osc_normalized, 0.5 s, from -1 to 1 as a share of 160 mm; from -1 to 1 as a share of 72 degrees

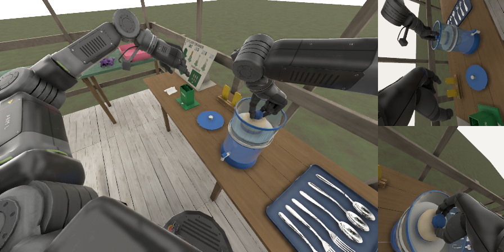R 493 -47 268, 0 0 -100, 58 -82 0, 26, tips 9 25 124, 24 65 125, 7 67 125, -11 43 56, -22 41 51. L 549 288 331, 61 -3 -80, 4 100 0, 45, tips 15 -6 125, 15 -87 126, 6 -44 74, -10 -41 65, -22 -39 60. Base. Head 24 45. Camera 96 36 576, 60 28 -75, 40 -91 -2

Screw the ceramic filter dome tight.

[-0.005, -0.014, 0.013, -0.002, 0.000, 0.143, 0.76, 0.008, -0.001, -0.002, -0.008, -0.005, -0.007, -0.001, 0.007, 0.006, 0.000, 0.000, 0.000, 0.000, 0.000, 0.000, 0.000, 0.000, 0.000, 0.000, 0.000, 0.000, 0.07, 0.000, 0.000, 0.000, 0.000, 0.000, 0.000, 0.000, 0.000, 0.000, 0.000, 0.000, 0.000, 0.000, 0.000, 0.000, 0.000, 0.000, 0.000, 0.000, 0.000]
